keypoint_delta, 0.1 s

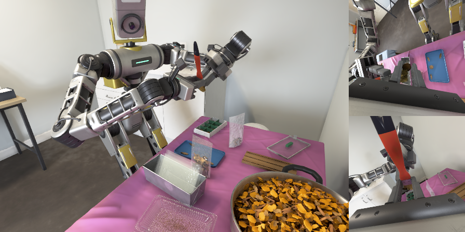R 77 186 680, 71 7 70, 67 25 -70, 25. L 85 215 732, -71 69 -13, 61 70 37, 23. Base. Camera 520, -1 42 91, 100 4 0

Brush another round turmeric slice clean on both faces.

R502503503506502494493497508 L500500500497497498503503502 B500500500
